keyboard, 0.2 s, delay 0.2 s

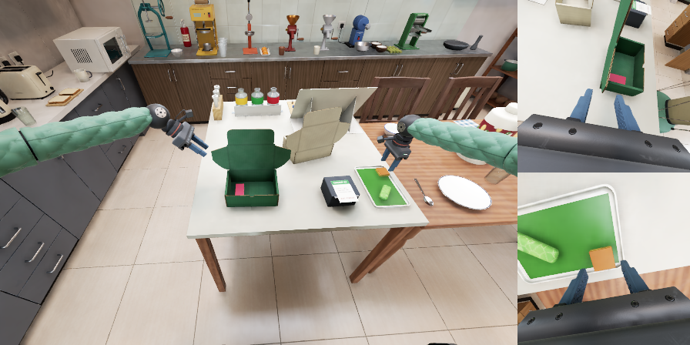R 609 679 727, 0 100 0, -8 0 100, 60. L -225 549 672, 68 74 0, 4 -4 -100, 40. Base. Head -2 45. Camera 744, 0 71 70, 100 0 0

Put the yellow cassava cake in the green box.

R> a2 f16 s2
